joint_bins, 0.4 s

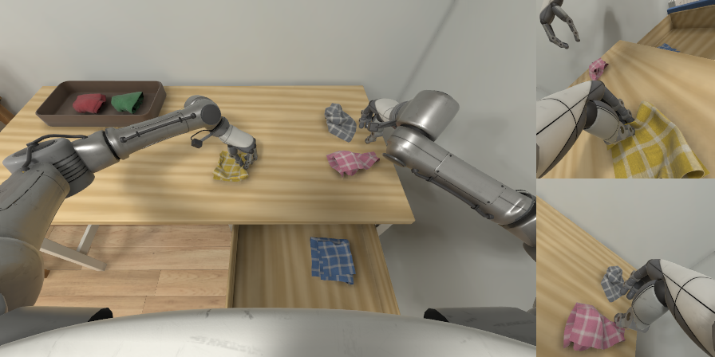R joints 25 55 -34 127 22 -77 58, 611 -289 982, 17 0 -99, 99 0 17, 36, tips 14 25 134, 25 77 135, 7 77 135, -11 77 131. L joints 52 40 -60 92 92 -60 -49, 605 81 838, 0 -2 -100, 14 99 -2, 0, tips 17 -40 135, 25 -56 136, 6 -57 136, -11 -51 131. Torso joints 772. Base. Head 0 56. Camera 126 -1 1458, 56 0 -83, 0 -100 0

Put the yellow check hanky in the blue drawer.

128 128 128 128 128 128 128 88 128 128 128 128 128 128 128 128 128 128 128 128 129 129 129 129 129 127 129 1 128 129 128 128 128 128 128 129 127 128 128 128 128 128 128 128 128 128
